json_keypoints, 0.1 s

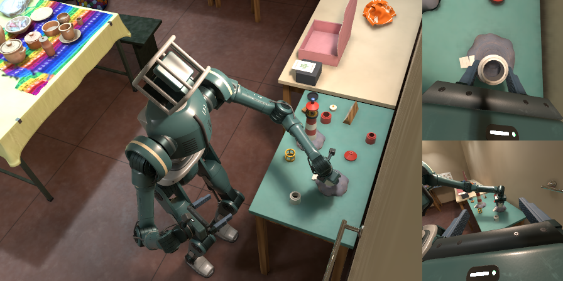R 370 -221 402, 27 96 -8, 96 -27 11, 110. L 570 298 78, 7 41 -91, 98 -17 0, 57. Base. Camera 940 -765 1713, -45 46 -77, 81 58 -13
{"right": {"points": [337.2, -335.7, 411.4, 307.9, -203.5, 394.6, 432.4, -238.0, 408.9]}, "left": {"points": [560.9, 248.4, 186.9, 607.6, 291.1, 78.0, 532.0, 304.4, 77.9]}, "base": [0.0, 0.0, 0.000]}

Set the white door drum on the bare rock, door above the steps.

{"right": {"points": [337.1, -335.7, 411.5, 307.8, -203.5, 394.6, 432.3, -238.0, 409.0]}, "left": {"points": [562.2, 253.7, 186.4, 605.2, 297.2, 77.5, 536.9, 309.2, 77.4]}, "base": [-0.1, 0.2, 0.000]}
